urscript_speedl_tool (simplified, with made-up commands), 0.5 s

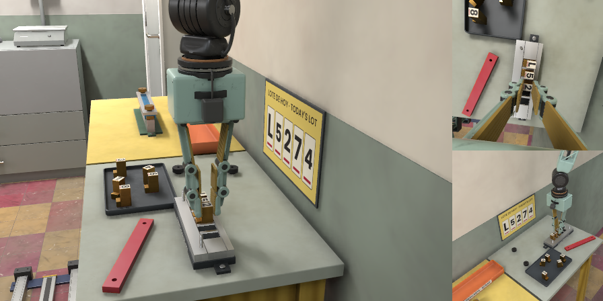R -35 375 737, 0 100 0, 97 0 26, 21. Camera 443, 0 35 94, 100 0 0

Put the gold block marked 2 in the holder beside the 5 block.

speedl(in_tool([0.000, 0.000, 0.008, 0.00, 0.00, 0.00]), a=5)
rq_move(208)
